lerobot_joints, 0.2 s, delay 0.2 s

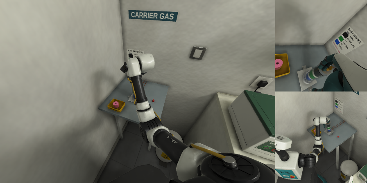R joints 44 2 101 -1 -107 3, 570 -252 211, 1 0 -100, 100 -8 1, 54, tips 15 11 124, 23 78 125, 6 81 125, -10 40 66, -22 39 60. Torso joints 360. Base. Head -25 40. Camera 81 -40 618, 67 -32 -67, -42 -91 1
{"j1.pos": 44.1, "j2.pos": 2.3, "j3.pos": 101.5, "j4.pos": -0.7, "j5.pos": -106.6, "j6.pos": 3.4, "grip.pos": 56, "thumb_x.pos": 14.9, "thumb_y.pos": 10.8, "thumb_z.pos": 124.4, "index_x.pos": 23.1, "index_y.pos": 77.8, "index_z.pos": 125.2, "middle_x.pos": 5.9, "middle_y.pos": 80.8, "middle_z.pos": 125.3, "ring_x.pos": -10.0, "ring_y.pos": 39.6, "ring_z.pos": 66.3, "little_x.pos": -21.6, "little_y.pos": 39.0, "little_z.pos": 59.5, "t1.pos": 359.6, "forward.pos": 0.0, "left.pos": 0.0, "turn_left.pos": 0.0, "pan.pos": -24.8, "tilt.pos": 40.3}

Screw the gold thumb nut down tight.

{"j1.pos": 50.9, "j2.pos": 6.4, "j3.pos": 86.8, "j4.pos": 4.5, "j5.pos": -99.1, "j6.pos": 1.6, "grip.pos": 58, "thumb_x.pos": 15.3, "thumb_y.pos": 10.7, "thumb_z.pos": 124.3, "index_x.pos": 24.1, "index_y.pos": 81.8, "index_z.pos": 125.2, "middle_x.pos": 6.4, "middle_y.pos": 82.1, "middle_z.pos": 125.5, "ring_x.pos": -10.0, "ring_y.pos": 39.6, "ring_z.pos": 66.3, "little_x.pos": -21.5, "little_y.pos": 39.1, "little_z.pos": 59.6, "t1.pos": 359.6, "forward.pos": 0.1, "left.pos": 0.4, "turn_left.pos": 0.0, "pan.pos": -24.7, "tilt.pos": 40.3}
